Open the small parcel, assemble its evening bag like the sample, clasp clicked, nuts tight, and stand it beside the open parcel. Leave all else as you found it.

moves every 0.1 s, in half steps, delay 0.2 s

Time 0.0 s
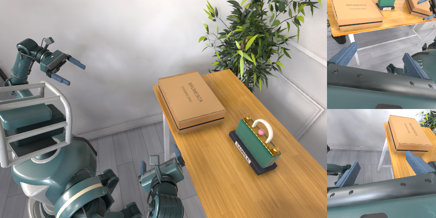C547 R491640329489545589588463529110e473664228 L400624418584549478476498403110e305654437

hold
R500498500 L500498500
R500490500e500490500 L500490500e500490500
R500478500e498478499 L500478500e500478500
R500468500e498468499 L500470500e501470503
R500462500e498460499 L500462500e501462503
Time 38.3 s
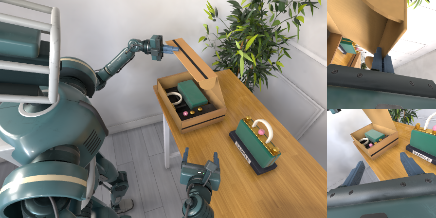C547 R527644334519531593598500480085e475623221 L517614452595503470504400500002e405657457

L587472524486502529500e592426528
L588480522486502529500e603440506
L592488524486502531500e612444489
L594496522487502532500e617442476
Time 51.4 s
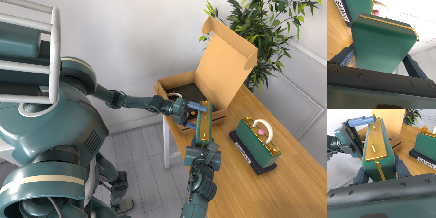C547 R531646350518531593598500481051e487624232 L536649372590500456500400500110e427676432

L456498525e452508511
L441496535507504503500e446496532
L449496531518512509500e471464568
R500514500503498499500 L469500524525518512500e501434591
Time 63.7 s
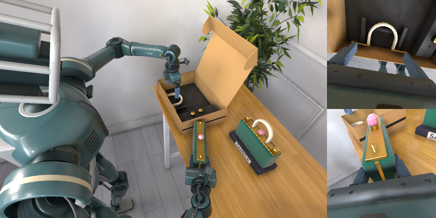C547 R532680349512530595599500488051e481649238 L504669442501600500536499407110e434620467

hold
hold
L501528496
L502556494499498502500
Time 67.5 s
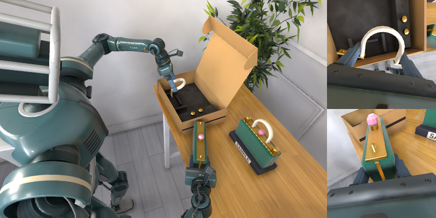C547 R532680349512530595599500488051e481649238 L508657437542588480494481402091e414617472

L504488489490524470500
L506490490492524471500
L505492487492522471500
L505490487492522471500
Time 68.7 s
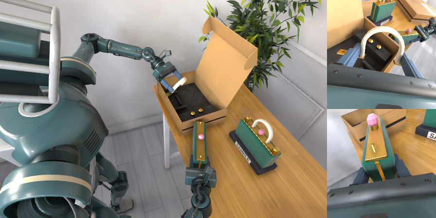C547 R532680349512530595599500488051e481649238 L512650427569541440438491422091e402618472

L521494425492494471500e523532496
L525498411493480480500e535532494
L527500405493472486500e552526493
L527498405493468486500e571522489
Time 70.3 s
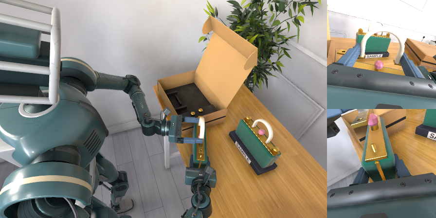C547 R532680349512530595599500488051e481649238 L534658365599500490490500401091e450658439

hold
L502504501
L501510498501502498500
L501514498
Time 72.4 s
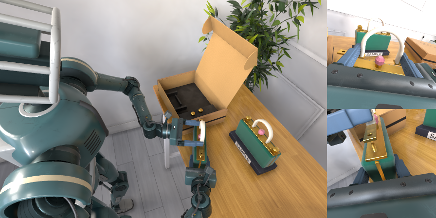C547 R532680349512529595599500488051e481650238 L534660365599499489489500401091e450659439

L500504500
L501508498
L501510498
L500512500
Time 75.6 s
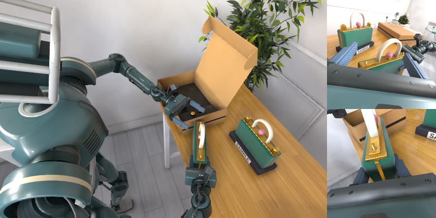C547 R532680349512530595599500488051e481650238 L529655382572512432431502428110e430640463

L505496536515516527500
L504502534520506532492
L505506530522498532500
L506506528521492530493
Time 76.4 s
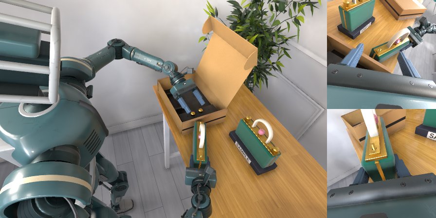C547 R532680349512530595599500488051e481649238 L530654396552553433427486433078e436618467

L502510518519482527500
L502508516519482527493
L502508516520482525500
L500510517520482525493
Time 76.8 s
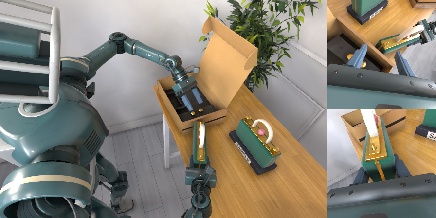C547 R532680349512530595599500488051e481649238 L531656401547572448440483422063e441610465

L500510517519482527500
L500510517519482527494
L500510517520482525500
L498510516520482525493
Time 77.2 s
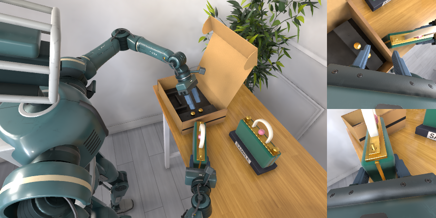C547 R532680349512529595599500488051e481649238 L531658404536586465454483413049e448605461

L498512516520482525500
L499514514520482525496
L497520514520484525500
L497526514520484525500
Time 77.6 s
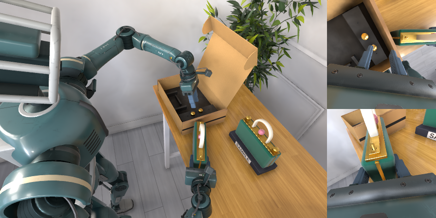C547 R532680349512530595599499488051e481649238 L530660408522596482469489405036e455601455

L496542511518482524500
L495554507516484524500
L497538503511490515500
hold
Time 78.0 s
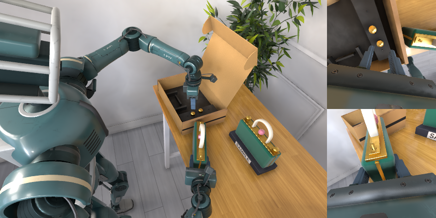C547 R532680349512530595599500488051e481649238 L529667410505600497483497401036e464601447

L500500500
hold
L502504501
L503526499
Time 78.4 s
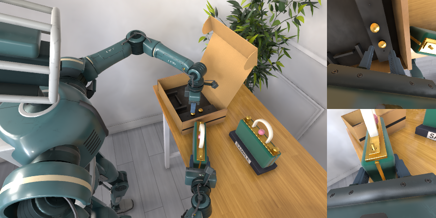C547 R532680349512530595599500488051e481649238 L529671411500600500486500401036e465602446

R496508500 L504548500
L504550500
L504536500
L503518499
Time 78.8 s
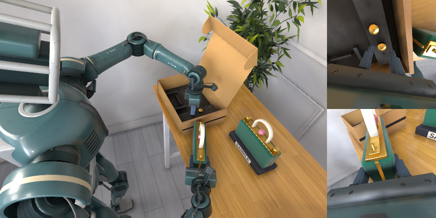C547 R532680349512530595599500488051e481649238 L529677411500600500486500401036e466606445

hold
hold
L500500500500500500464
hold
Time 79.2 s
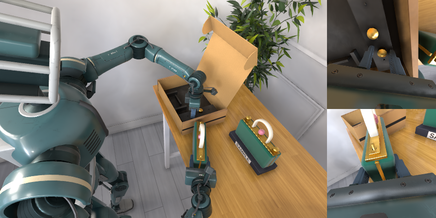C547 R532680349512530595599500488051e481649238 L530680411500600500486500401036e466607445

hold
hold
hold
hold
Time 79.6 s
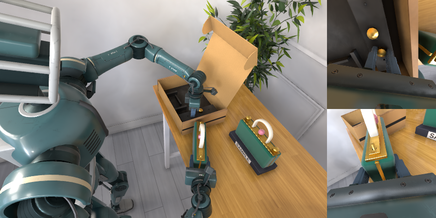C547 R532680349512530595599500488051e481649238 L530680411500600500486500401021e466607445

hold
hold
L500460500
L499420497
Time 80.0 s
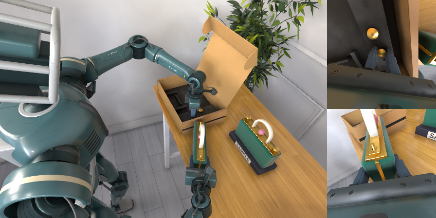C547 R532680349512530595599500488051e481649238 L530680411500600500486500401021e466607445

L501406486
L506422468
L514452439500498500500
L516484416500496500500
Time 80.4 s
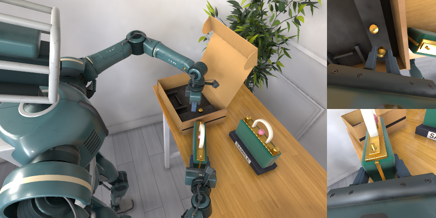C547 R532680349512530595599500488051e481649238 L530665408501600500486500401021e466599444

L517500403500496500500
L517504408500496500500
L511504444
hold
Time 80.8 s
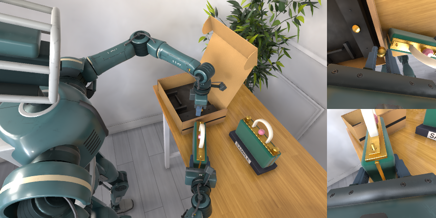C547 R532680349512530595599500488051e481649238 L534661391500600500488500401021e474599431

hold
L499500502
L500502500
L502508501
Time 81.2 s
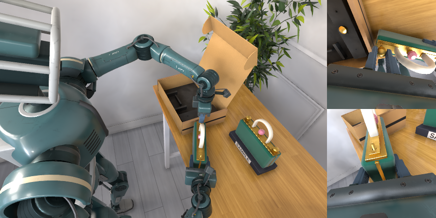C547 R532680349512530595599500488051e481649238 L535662386501600500489500401021e475599430

L502516501
L500516500
L500512500
L500510500
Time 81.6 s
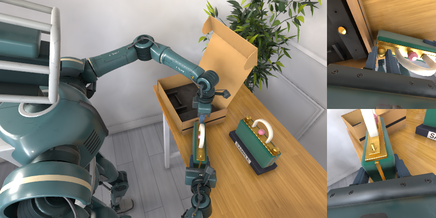C547 R532680349512530595599500488051e481649238 L535664386501600500489500401021e475600429

L500508500
L502506501
hold
hold
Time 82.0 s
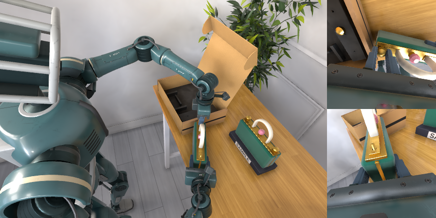C547 R532680349512530595599500488051e481649238 L535666386501600500489500401021e476601429

hold
L499504502
L499508502500506500500
L499508502500544500500
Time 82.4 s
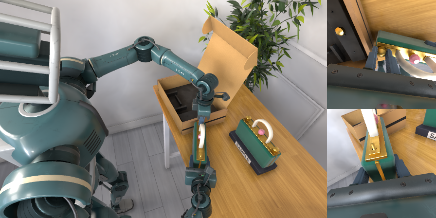C547 R532680349512530595599499488052e481649238 L535666386501600500489500401021e476601429

L502504501500582500500
L501504503502602501500
L501504503502606501500
L499504502502606501500
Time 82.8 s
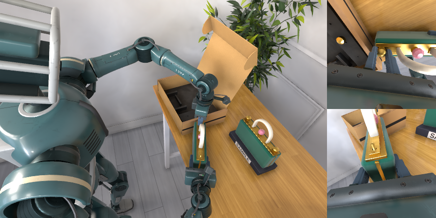C547 R532680349512530595599500488052e481649238 L535666386501600500451500413021e476603430

L499504502502606501500e501500498
L501504503502606501500
L501504503503606499500
L501504503501606498500
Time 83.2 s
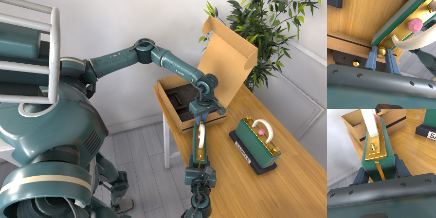C547 R531680349512529595599500488052e481650238 L535666386500600500404500473021e476603430

L501504503500604500500
L501504503502606501500
L501502503503606499500
L501502503501606498500
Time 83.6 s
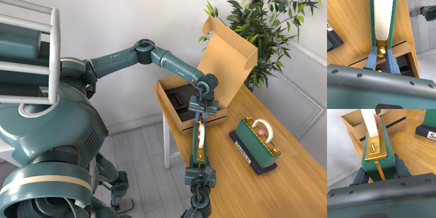C547 R531680349512529595599500487052e481650238 L535667386500600499413500549021e476605430

L501502503501606498500
L502502501503604499500
L502502501502604501500
L502502501502604501500
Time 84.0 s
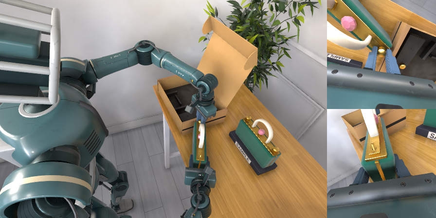C547 R531680349512529595599500488052e481650238 L535667386501600500473500596021e476606430

L502502501500598500500e500500500
L502502501501562498500
L502502501501524498500
hold
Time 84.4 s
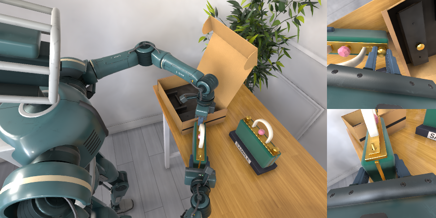C547 R531680349512529595599500487052e481650238 L535667386500600500543500590021e476606430

hold
L502502501500500500510
hold
hold
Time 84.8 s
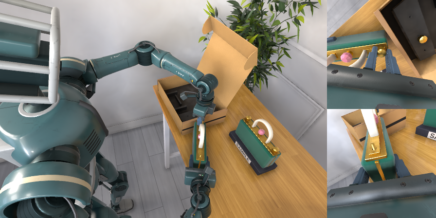C547 R531680349512529595599500487051e481650238 L535667386500600500548500588021e476606430

hold
L500500500500492500500
L500500500500454500500
L500500500500412500500
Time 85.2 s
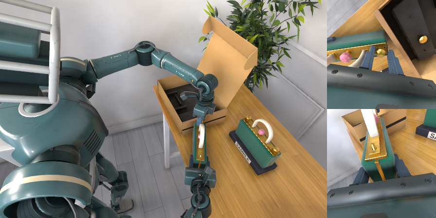C547 R531680349512529595599500488051e481650238 L535667386500600500547500588031e476606430

L500500500499392502500
L500500500499390502500
L500502500500388500500e501488496
L501502498500388500500
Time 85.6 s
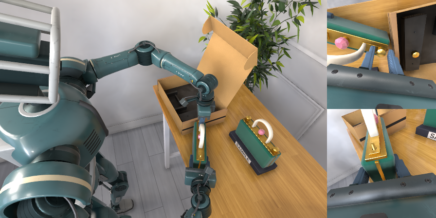C547 R531680349512529595599500488051e481650238 L535667386500600500485500599031e476606430

L501500498498388499500
L502500501498388499500
L501500503497390501500
L500500500497390501500
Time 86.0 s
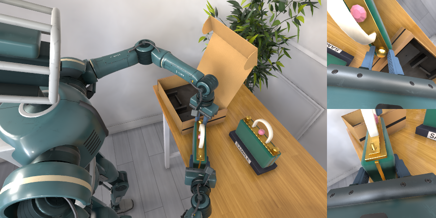C547 R532680349512529595599500488051e481650238 L535667386501600500417500555031e476604430

L500500500500388500500
L500500500500388500500
L500500500500388500500
L500502500499388502500
